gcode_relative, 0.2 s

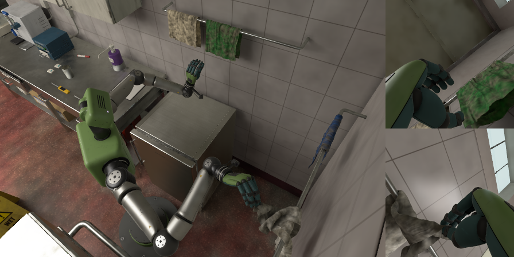R 475 -622 1388, 2 -95 -30, 42 -26 87, 0, tips 14 40 124, 22 50 125, 5 51 125, -13 47 121, -27 49 110. L 706 271 1288, 76 23 61, 45 49 -75, 50, tips 15 -14 125, 21 -79 126, 4 -79 125, -13 -79 122, -28 -82 109. Camera 187 -870 2253, 21 59 -78, 90 -43 -8

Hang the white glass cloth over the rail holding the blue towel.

T1 G91 G1 X0.1 Y0.0 Z-25.3 A-0.7 B2.3 C-0.3 S0.0
T2 G91 G1 X0.0 Y0.0 Z0.0 A0.0 B0.0 C0.0 S50.1
